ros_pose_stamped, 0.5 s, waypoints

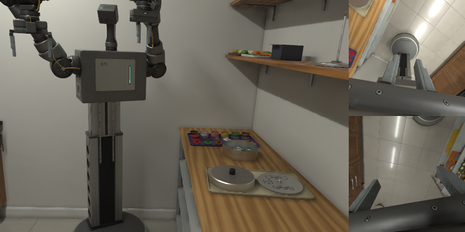R 377 -400 567, 0 0 -100, 0 100 0, 110. L 457 19 638, 0 0 -100, -10 -100 0, 30. Base. Camera 1596 -449 624, -85 47 -24, 48 88 5
right_pose: {position: {x: 0.3771, y: -0.3996, z: 0.5666}, orientation: {x: 0.000, y: -1.000, z: 0.000, w: 0.000}}
right_gripper: {position: 0.1100}
left_pose: {position: {x: 0.4569, y: 0.0195, z: 0.6378}, orientation: {x: 0.999, y: -0.049, z: -0.001, w: 0.002}}
left_gripper: {position: 0.0300}
base: {forward: 0.0000, left: 0.0000, turn_left: 0.000}

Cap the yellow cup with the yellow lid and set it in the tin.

right_pose: {position: {x: 0.3772, y: -0.3997, z: 0.5668}, orientation: {x: 0.000, y: -1.000, z: 0.000, w: 0.000}}
left_pose: {position: {x: 0.4431, y: 0.0966, z: 0.5641}, orientation: {x: 0.964, y: 0.265, z: -0.017, w: 0.006}}
base: {forward: 0.0001, left: 0.0000, turn_left: 0.000}
